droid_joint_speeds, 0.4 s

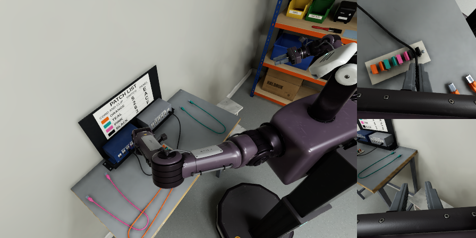R joints 53 69 -36 75 -69 41 -142, 582 -343 235, 41 82 -39, 89 -45 0, 30. L joints 4 104 -33 94 -55 44 -172, 346 460 44, 3 -53 -85, -100 -5 0, 4. Torso joints 730. Base. Camera -181 560 965, 61 -20 -76, -37 -93 -6

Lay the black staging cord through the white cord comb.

[-0.01, 0.01, 0.01, 0.01, 0.01, 0.00, 0.01, 0.72, -0.90, 0.19, 0.50, -0.07, 0.44, 0.16, 0.04, 1.00, 0.001, 0.000, 0.000, 0.000]
